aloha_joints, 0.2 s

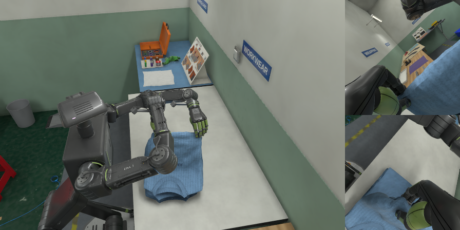R joints 112 9 -79 98 109 -88 5, 338 51 288, 2 -42 -91, 7 90 -42, 6, tips 16 41 123, 21 63 125, 5 61 125, -13 58 121, -27 59 109. L joints 82 33 -62 76 127 -64 -54, 542 37 283, 7 -49 -87, 0 87 -50, 3, tips 16 -33 124, 21 -50 126, 4 -51 127, -12 -48 122, -28 -49 109. Torso joints 353. Base. Camera 280 -914 1173, 11 78 -61, 99 -16 -2
[1.434, 0.582, -1.085, 1.323, 2.208, -1.123, -0.948, 0.03, 0.016, -0.033, 0.124, 0.021, -0.050, 0.126, 0.004, -0.051, 0.127, -0.012, -0.048, 0.122, -0.028, -0.049, 0.109, 1.950, 0.161, -1.386, 1.706, 1.908, -1.542, 0.092, 0.06, 0.016, 0.041, 0.123, 0.021, 0.063, 0.125, 0.005, 0.061, 0.125, -0.013, 0.058, 0.121, -0.027, 0.059, 0.109, 0.353, 0.000, 0.000, 0.000]

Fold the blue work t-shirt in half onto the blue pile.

[1.410, 0.608, -1.085, 1.341, 2.225, -1.115, -0.971, 0.00, 0.020, -0.071, 0.106, 0.019, -0.028, 0.114, 0.005, -0.036, 0.119, -0.012, -0.047, 0.122, -0.028, -0.049, 0.109, 1.942, 0.137, -1.401, 1.706, 1.893, -1.532, 0.107, 0.00, 0.020, 0.073, 0.106, 0.020, 0.044, 0.118, 0.005, 0.050, 0.121, -0.012, 0.055, 0.119, -0.027, 0.059, 0.109, 0.354, 0.000, 0.000, 0.000]
